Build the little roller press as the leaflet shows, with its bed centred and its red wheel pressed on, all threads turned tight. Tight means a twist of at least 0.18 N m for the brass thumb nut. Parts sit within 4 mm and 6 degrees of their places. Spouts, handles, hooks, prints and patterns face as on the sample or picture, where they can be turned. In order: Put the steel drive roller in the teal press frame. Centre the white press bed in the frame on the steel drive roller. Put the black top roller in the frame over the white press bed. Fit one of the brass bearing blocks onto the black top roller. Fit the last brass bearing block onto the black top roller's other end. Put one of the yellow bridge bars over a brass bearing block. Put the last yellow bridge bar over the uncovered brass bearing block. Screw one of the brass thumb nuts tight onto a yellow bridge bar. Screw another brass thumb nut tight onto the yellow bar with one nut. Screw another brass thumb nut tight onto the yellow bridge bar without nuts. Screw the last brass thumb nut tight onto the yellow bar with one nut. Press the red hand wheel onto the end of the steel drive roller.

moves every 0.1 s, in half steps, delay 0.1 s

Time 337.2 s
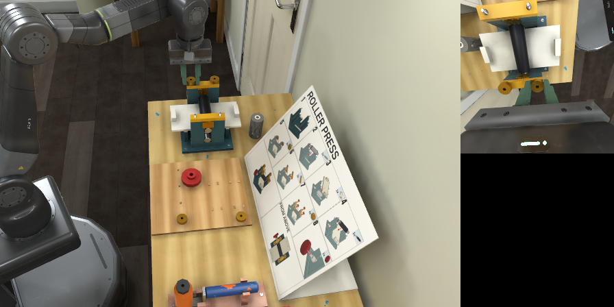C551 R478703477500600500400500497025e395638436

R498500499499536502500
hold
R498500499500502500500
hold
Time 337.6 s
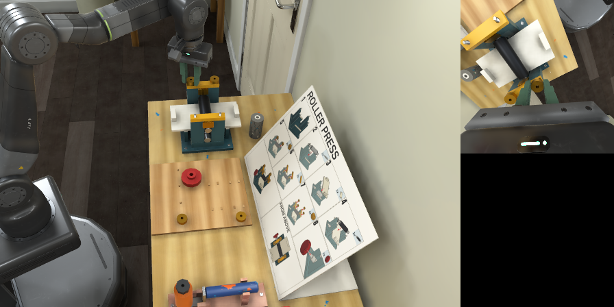C551 R478703477500600500404500528025e395638436

hold
R498500499500500500510
R498500499500500500506
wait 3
R498498499
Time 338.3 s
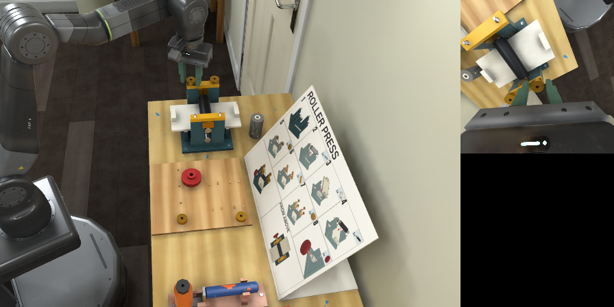C551 R478703477500600500404500528032e395638436

R498496499500496500500
R498496499500474500500
R498498499500450500500
R498500499500422500500
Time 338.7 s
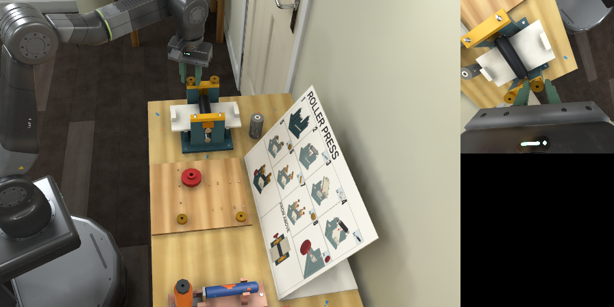C551 R478703477500600500402500521031e395638436

R500500500500400500500
R500498500500390500500
R498498499500388500500
R498498499502388501500
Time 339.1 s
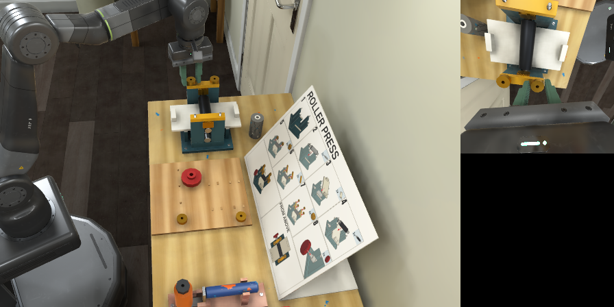C551 R478703478500600499416500445031e395638436

R500498500502386501500
R500498500500386500500
R498500499500388500500
R498500499500388500500
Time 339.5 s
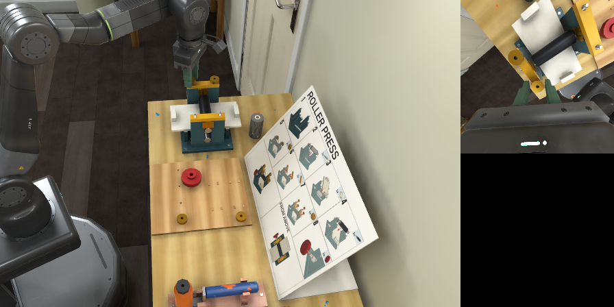C551 R478703478500600500475500403031e395638436

R498498499500388500500
R497498501500388500500
R497498501500388500500
R498498499500388500500
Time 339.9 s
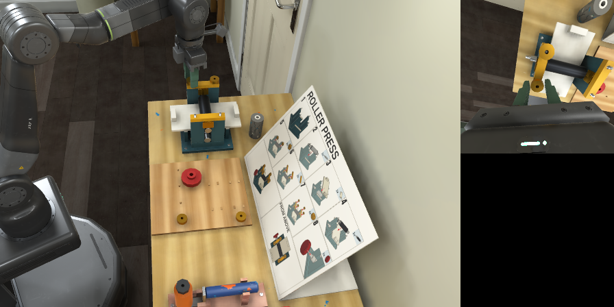C551 R478703478500600500554500416031e395638437

R498498499500388500500
R498498499500388500500
R498500499500388500500
R498500499502388501500
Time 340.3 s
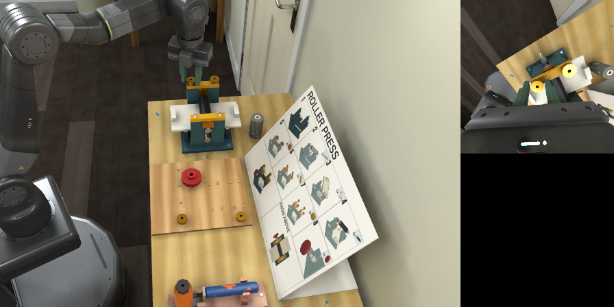C551 R478703478500600500599500484031e395638437

R497498498502388501500
R497498498500388500500
R498498499501388498500
R498498499501388498500
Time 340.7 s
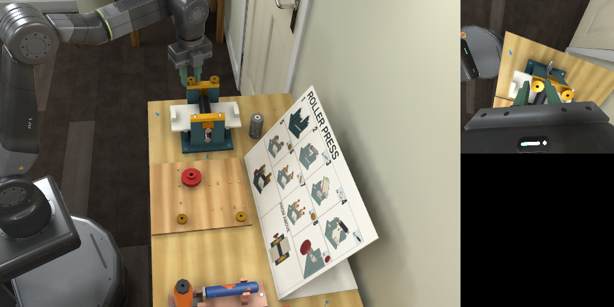C551 R478703478500600500578501562031e395638436

R498498499500386500500
R498498499500386500500
R499500497500392500500
R499498497500410500500
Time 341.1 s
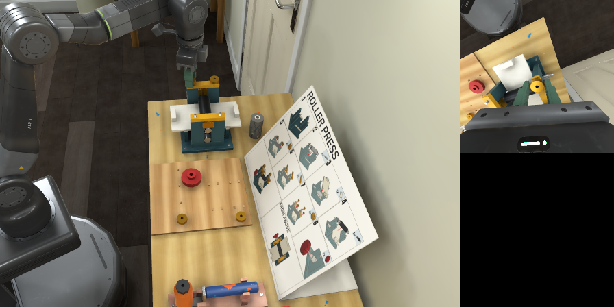C551 R478703478500600500506500600031e395638436

R498498499500434500500
R498500499500464500500
hold
R498498499
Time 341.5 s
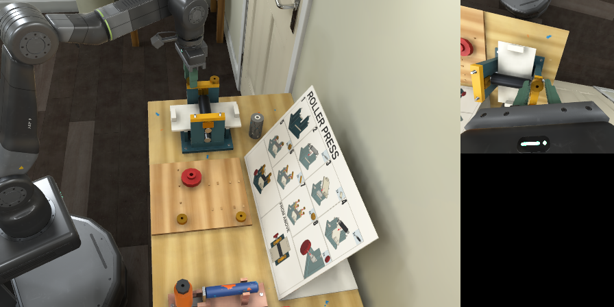C551 R478703478500600499457500590031e395638436

hold
R498498499500500500469
hold
hold
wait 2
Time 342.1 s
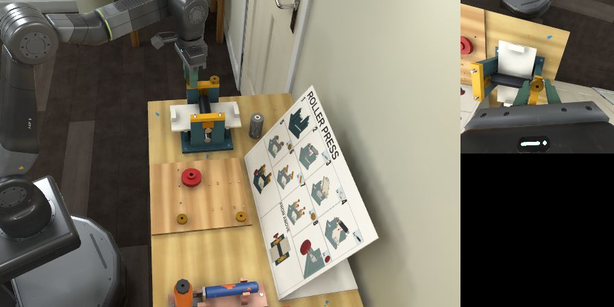C551 R478703478500600499457500590027e395638436

hold
R498498499501504498500
R498498499501524498500
R498498499500550500500
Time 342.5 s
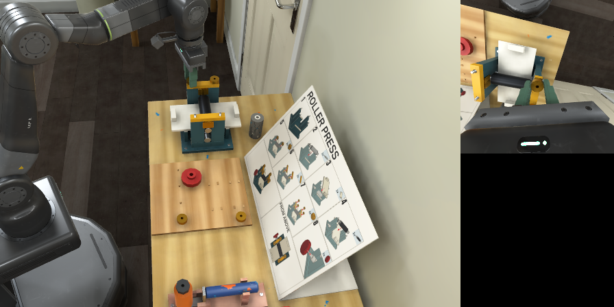C551 R478703478500600500463500593026e395638436

R498498499500578500500
R498498499500600500500
R498498499500610500500
R498498499500612500500
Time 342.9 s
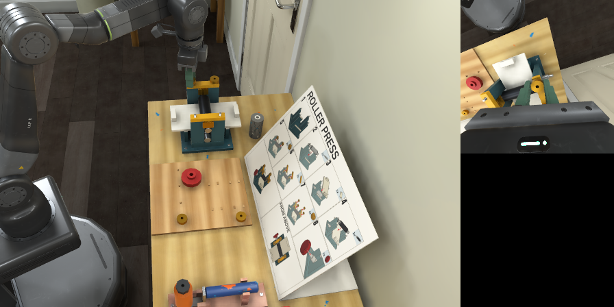C551 R478703478500600500530500595026e395638436

R498498499500612500500
R498498499500612500500
R498498499500614500500
R498498499500614500500
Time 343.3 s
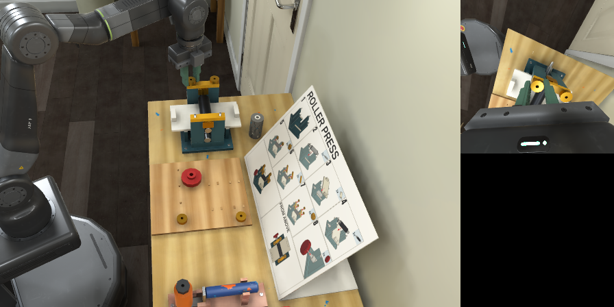C551 R478703478500600500591500541026e395638436

R498498499500612500500
R498498499500612500500
R498498499500612500500
R498498499500612500500
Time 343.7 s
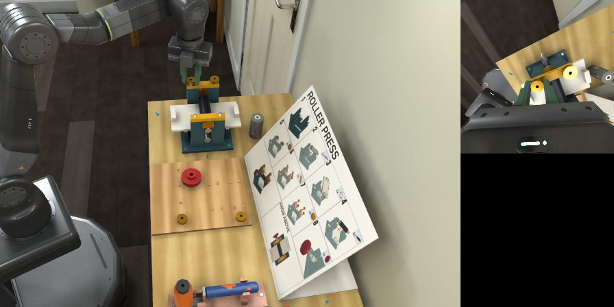C551 R478703478500600500592500460026e395638436

R498498499500612500500
R498498499500612500500
R498498499500612500500
R498498499500612500500
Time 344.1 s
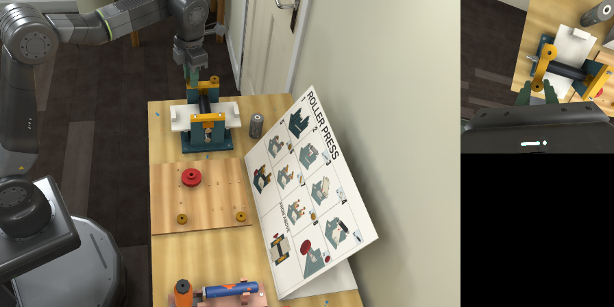C551 R478703478500600500542500409026e395638436

R498498499500612500500
R498498499499614502500
R498498499499614502500
R498498499500612500500
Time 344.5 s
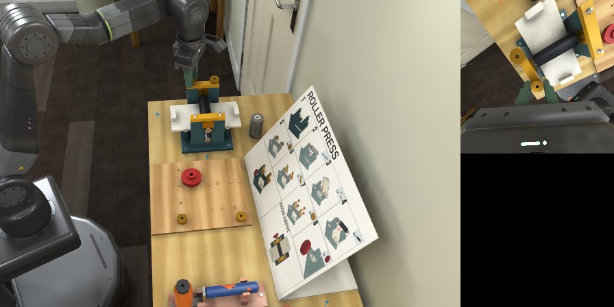C551 R478703478500600500461500408026e395638436

R498498499498612499500
R498498499498612499500
R498498499500612500500
R498498499500608500500
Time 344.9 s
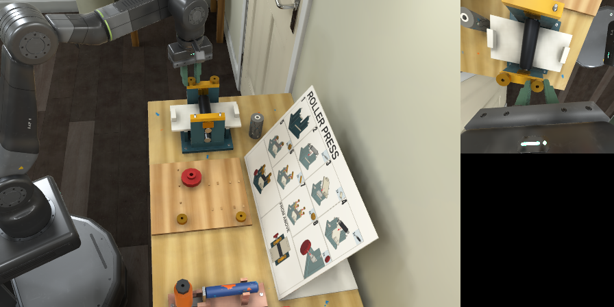C551 R478703477500600500406500467026e395638436

R498498499500590500500
R498498499500568500500
R498498499500538500500
hold
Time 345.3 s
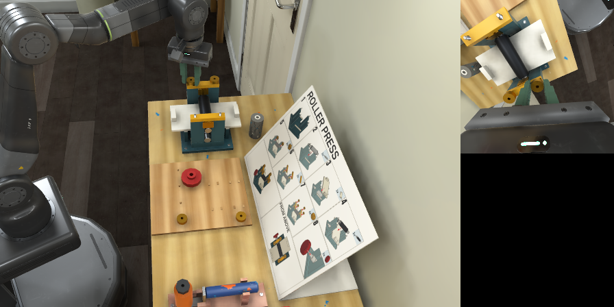C551 R478703477500600500404500527026e395638436

hold
R498498499500500500510
R498498499500500500506
hold
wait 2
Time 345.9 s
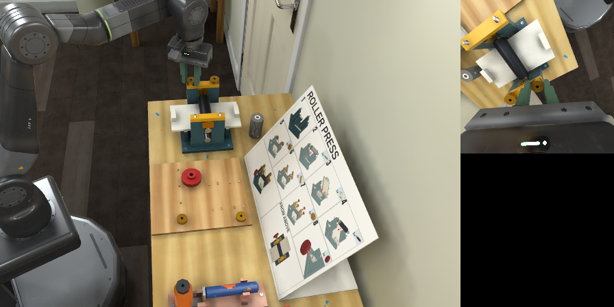C551 R478703477500600500404500528034e395638436

hold
R498500499500494500500
R498500499500464500500
R498498499500432500500
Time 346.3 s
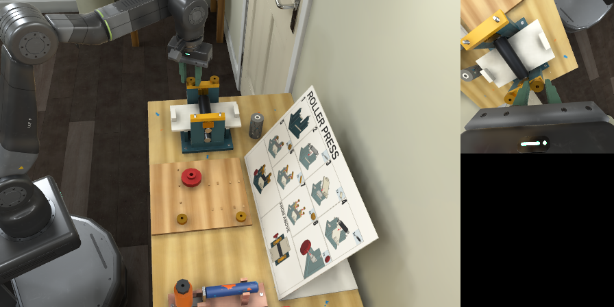C551 R478703477500600500403500523032e395638436

R498498499500408500500
R500498500500394500500
R500498500500388500500
R498498499500388500500
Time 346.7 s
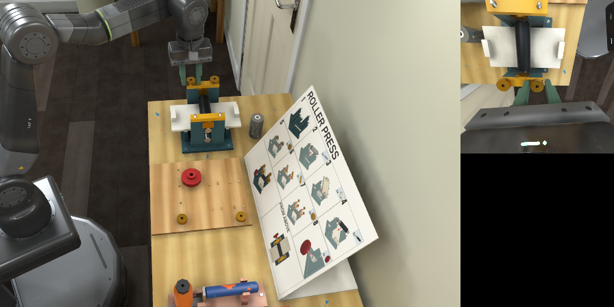C551 R478703478500600500411500455032e395638436

R498498499500388500500
R498500499500388500500
R500500500500388500500
R498498499500388500500
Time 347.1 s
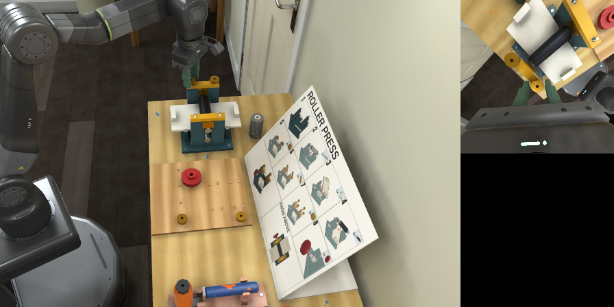C551 R478703478500600500473500404032e395638436

R498498499500386500500
R498498499500386500500
R498498499500388500500
R497498501500388500500
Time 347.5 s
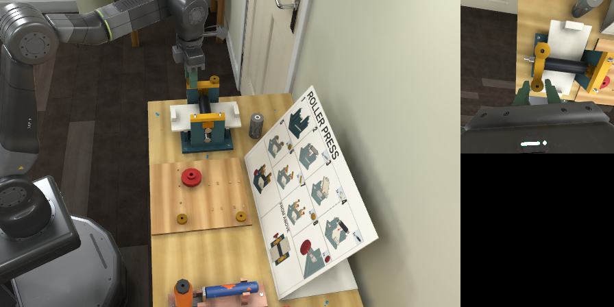C551 R478703478500600500545500411032e395638436

R497498501500388500500
R498500499500388500500
R498500499500388500500
R498498499500388500500
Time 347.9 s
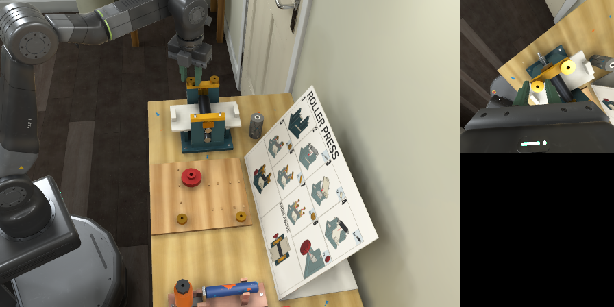C551 R478703478500600500599500483032e395638436

R498498499500388500500
R498498499500388500500
R498498499500388500500
R498498499500388500500
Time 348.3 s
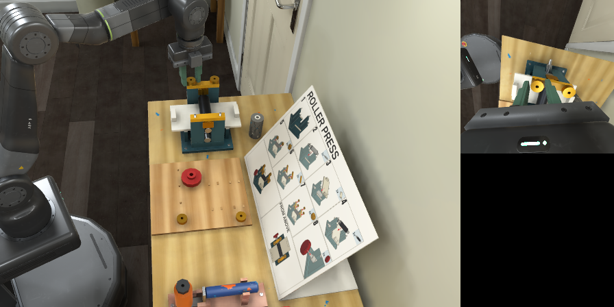C551 R478703478500600500585500553032e395638436

R497500498500388500500
R497500498500390500500
R498498499501398498500
R499498497501414498500
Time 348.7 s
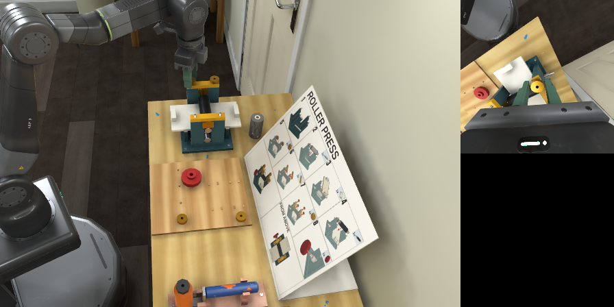C551 R477703478500600500519501598032e395638437

R499498497500448500500
hold
hold
hold
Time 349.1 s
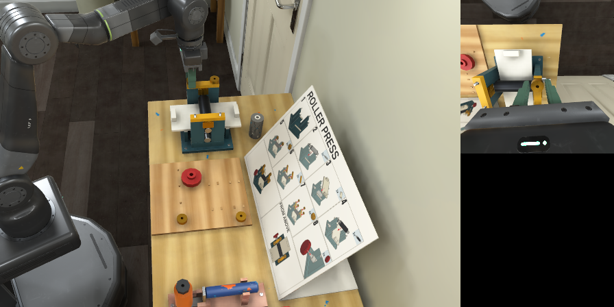C551 R478703478500600500477500597032e395638436

R498498499500500500468
hold
hold
hold
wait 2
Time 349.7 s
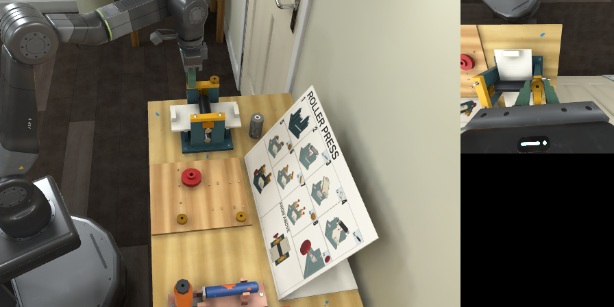C551 R478703478500600500477500597026e395638436

R498498499500504500500
R498498499500524500500
R498498499500548500500
R498498499500578500500
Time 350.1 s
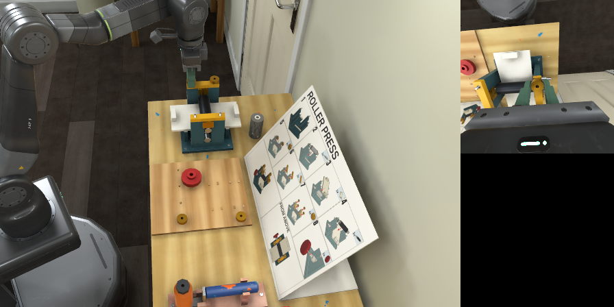C551 R478703478500600500489500599026e395638436

R498498499500600500500
R498498499500610500500
R498498499500612500500
R498498499500612500500
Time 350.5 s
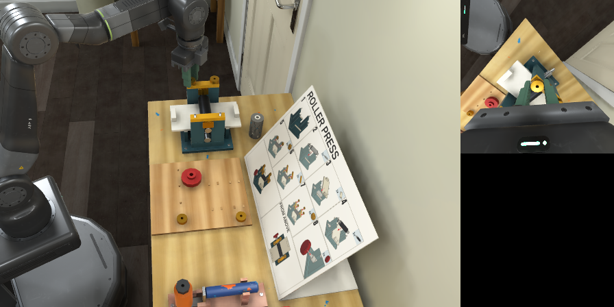C551 R478703478500600500559500581026e395638436

R498498499500612500500
R498498499500612500500
R498498499498612499500
R498498499498612499500
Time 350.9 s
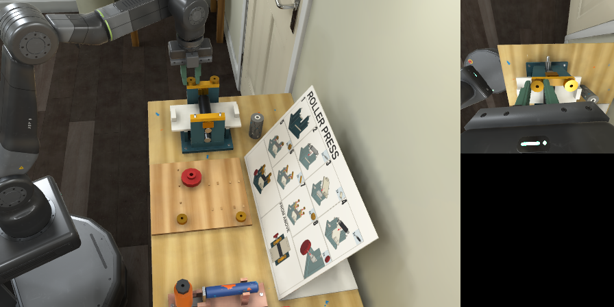C551 R478703478500600500600500501026e395638436

R498498499500612500500
R498498499500614500500
R498498499500614500500
R498498499500612500500
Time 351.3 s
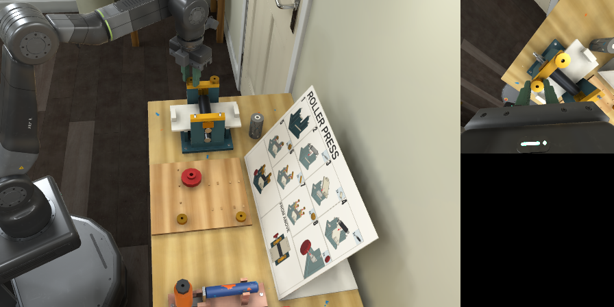C551 R478703478500600500567500426026e395638436

R498498499500612500500
R498498499500612500500
R498498499500612500500
R498498499500612500500
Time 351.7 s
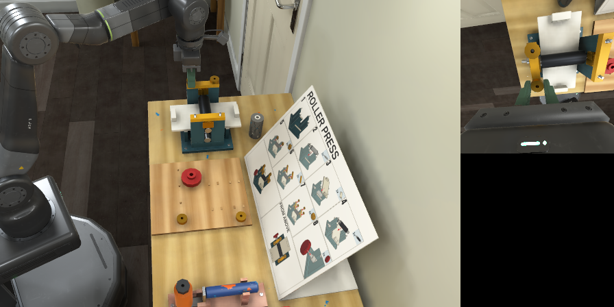C551 R478703478500600500501500400026e395638436

R498498499500614500500
R498498499500614500500
R498498499500614500500
R498498499500616500500
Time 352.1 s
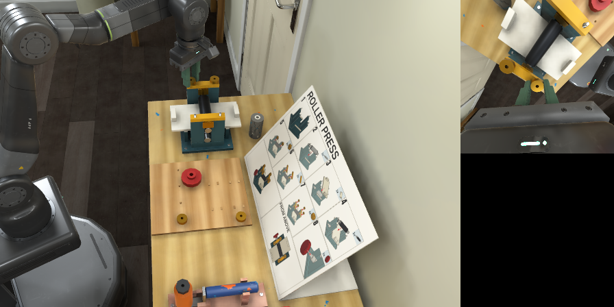C551 R478703478500600500421500439026e395638436

R498498499500612500500
R498498499500592500500
R498500499500568500500
R498500499500538500500
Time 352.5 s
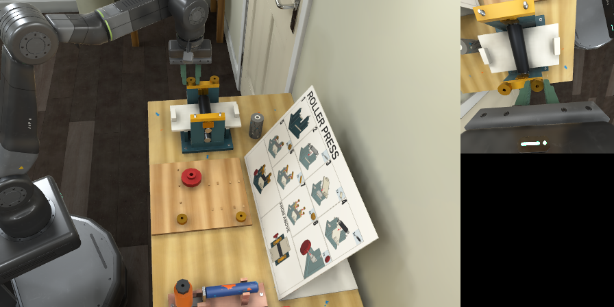C551 R478703478500600500400500496026e395638436

R498500499500514500500
hold
hold
R498498499500524500500
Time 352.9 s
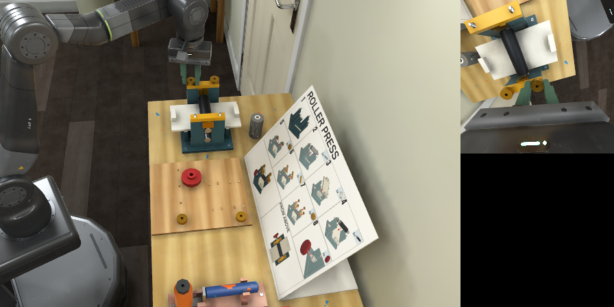C551 R478703478500600500400500507025e395638436

R498498499500544500500
R498498499500534500500
hold
hold
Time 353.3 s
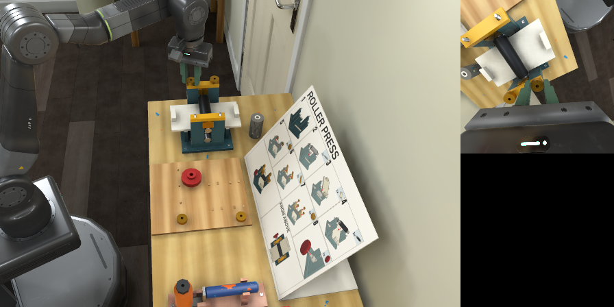C551 R478703478500600500403500526025e395638436

R498498496500504500511
hold
hold
hold
R498500499
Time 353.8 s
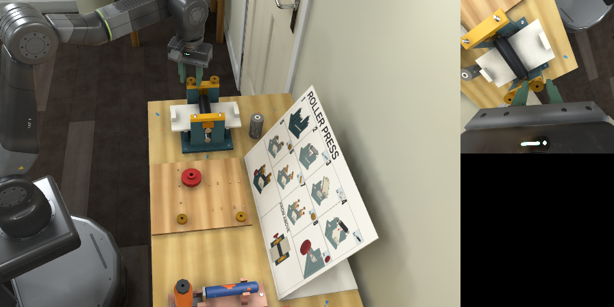C551 R478703477500600500404500527036e395638436

hold
hold
hold
R499482494
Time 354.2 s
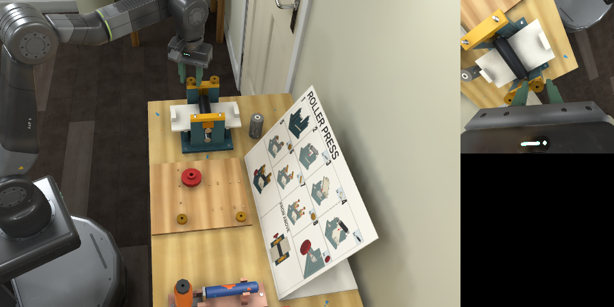C551 R478703477500600500404500528036e395638436

R498468485500496500500
R498470454500474500500
R498482423500448500500
R499490406500430500500
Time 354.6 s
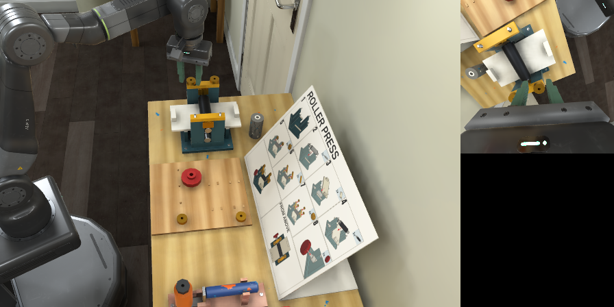C551 R478698471500600500401500515036e394637434

R499494403500422500500
R498498407500420500500
R499500415500420500500
R498498423498418499500
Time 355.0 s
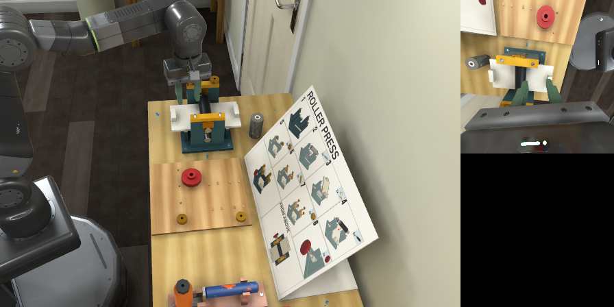C551 R478697449500600501412500452036e389633424

R497500428498418499500
R497500432500418500500
R499502433500418500500
R499504436500418500500
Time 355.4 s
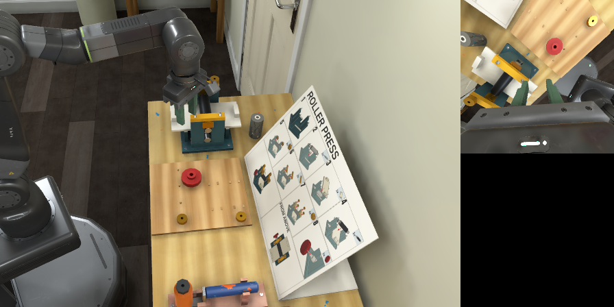C551 R478698436500600500449500414036e387632420

R497508437498420499500
R498510438498420499500
R498510438500418500500
R499516436500418500500
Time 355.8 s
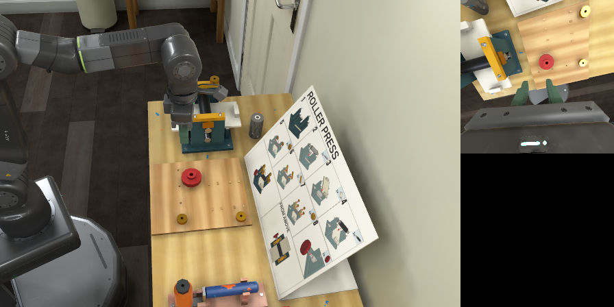C551 R478700422500600500506500400036e386631416

R499518433500418500500
R498522431498418499500
R497528428498420499500
R498534423498420499500
